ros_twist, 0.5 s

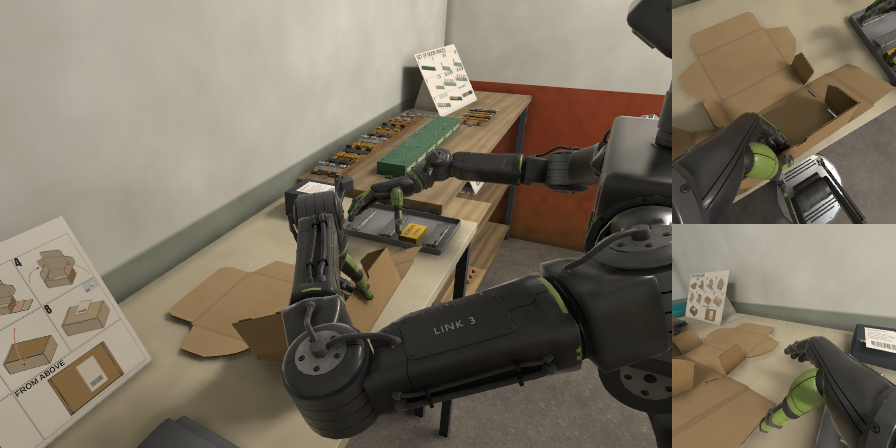R 553 -298 93, 1 70 -72, 96 20 21, 96, tips 15 -13 123, 21 105 124, 4 106 125, -13 107 122, -28 104 102. L 431 28 120, -58 -37 -72, -81 14 58, 0, tips 15 -41 124, 21 -54 124, 4 -52 124, -12 -49 120, -27 -53 109. Base. Camera 113 716 638, 42 -79 -44, -88 -47 -2

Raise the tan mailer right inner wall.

right_twist: {linear: {x: -0.041, y: -0.001, z: -0.025}, angular: {x: 0.13, y: 0.12, z: -0.34}}
right_gripper: {position: 0.096}
right_thumb: {thumb_x: 0.000, thumb_y: 0.000, thumb_z: 0.000}
right_index: {index_x: 0.000, index_y: 0.000, index_z: 0.000}
right_middle: {middle_x: 0.000, middle_y: 0.000, middle_z: 0.000}
right_ring: {ring_x: 0.000, ring_y: 0.000, ring_z: 0.000}
right_little: {little_x: 0.000, little_y: 0.000, little_z: 0.000}
left_twist: {linear: {x: 0.000, y: 0.000, z: 0.000}, angular: {x: 0.00, y: 0.00, z: 0.00}}
left_gripper: {position: 0.000}
left_thumb: {thumb_x: 0.000, thumb_y: 0.000, thumb_z: 0.000}
left_index: {index_x: 0.000, index_y: -0.002, index_z: 0.002}
left_middle: {middle_x: -0.001, middle_y: -0.002, middle_z: 0.002}
left_ring: {ring_x: 0.000, ring_y: 0.000, ring_z: 0.000}
left_little: {little_x: 0.000, little_y: 0.000, little_z: 0.000}
cmd_vel: {linear: {x: 0.000, y: 0.000}, angular: {z: 0.000}}
